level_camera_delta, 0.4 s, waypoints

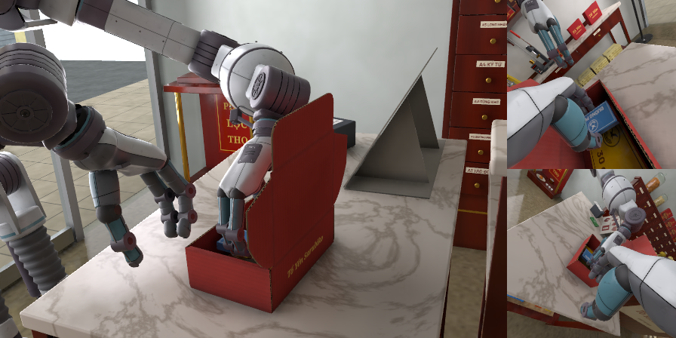R -152 321 597, 22 97 -14, 52 0 85, 60, tips 21 18 153, 30 98 155, 6 98 154. L -28 415 753, 7 99 -8, 52 3 85, 53, tips 22 -19 153, 30 -93 155, 6 -93 154. Base. Camera 482, -2 36 93, 100 6 0

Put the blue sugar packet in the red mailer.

R499501500t500500500i500500500m500500500 L500524500499499500486t501488498i500508499m500505499 B500500500
